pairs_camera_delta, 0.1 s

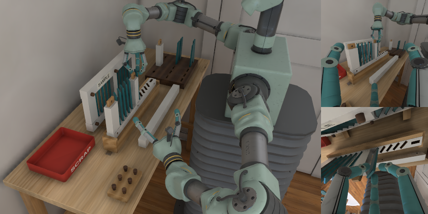R -106 -161 1271, 3 87 50, 91 -22 34, 23, tips 0 -20 147, 17 10 146, -17 10 146. L -13 62 980, -31 -63 71, 84 -53 -10, 142, tips 0 82 147, 71 -41 147, -71 -41 147. Base. Camera 847, 2 -79 -61

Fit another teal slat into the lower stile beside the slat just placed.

R: position x=+8 y=-31 z=-5 rotation rx=+0.0 ry=+1.2 rz=+0.9 grip=-1 thumb thumb_x=+0 thumb_y=+0 thumb_z=+0 index index_x=+0 index_y=+0 index_z=+0 middle middle_x=+0 middle_y=+0 middle_z=+0 | L: position x=+0 y=+0 z=+0 rotation rx=-0.1 ry=+0.0 rz=+0.0 | base forward=+0 left=+0 turn_left=+0.0
